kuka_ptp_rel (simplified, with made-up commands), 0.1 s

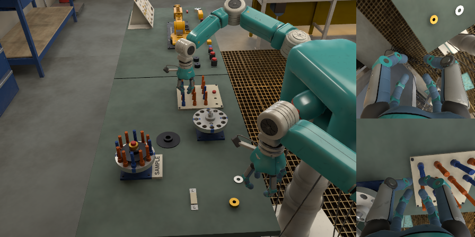R joints 91 78 -101 95 -76 69 -1, 475 -411 112, 0 0 -100, -86 -52 0, 21, tips 0 -17 123, 17 0 123, 0 17 123, -17 0 123. L joints 81 74 -55 111 -76 102 -33, 420 295 259, 1 0 -100, 0 -100 0, 45, tips 0 29 123, 29 0 123, 0 -29 123, -29 0 123. Torso joints 417. Base. Camera 722 765 890, -14 -77 -62, -98 19 -2

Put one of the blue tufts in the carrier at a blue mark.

R: PTP_REL {A1 -1.40, A2 -0.50, A3 -0.17, A4 -1.09, A5 -0.32, A6 -1.24, A7 -0.83}
R: GRIP(20.9)
L: PTP_REL {A1 0.01, A2 0.03, A3 0.02, A4 0.06, A5 0.02, A6 0.00, A7 0.04}
L: GRIP(45.0)
